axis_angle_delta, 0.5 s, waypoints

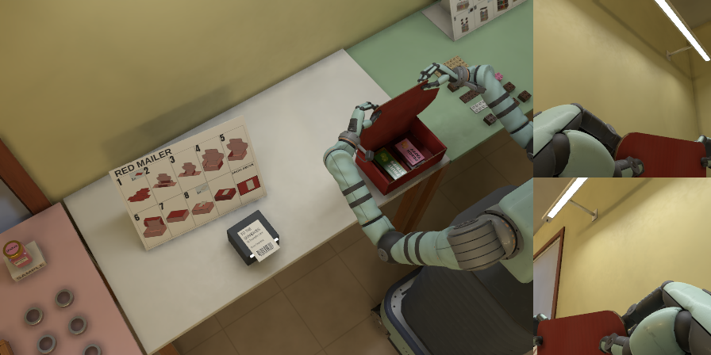R 537 -75 1051, 2 96 -27, 72 17 67, 0, tips 18 35 104, 18 47 107, 3 38 103. L 537 98 1051, 2 -96 -28, -72 17 -67, 0, tips 17 -36 103, 17 -47 105, 5 -40 103. Base. Camera -116 890 2404, 42 -26 -87, -54 -84 -1

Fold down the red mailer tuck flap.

right position: 0.0 0.0 -1.5; rotation: 0.18 -0.97 -0.13 19.4; thumb: -0.5 2.9 -1.7; index: -0.3 -2.9 -1.5; middle: 0.0 -0.3 -0.1
left position: 0.0 0.0 -1.6; rotation: -0.20 -0.97 0.13 19.3; thumb: -0.3 -2.7 -1.5; index: -0.1 2.5 -1.4; middle: -0.1 0.5 -0.3
base: 0.0 0.0 0.0
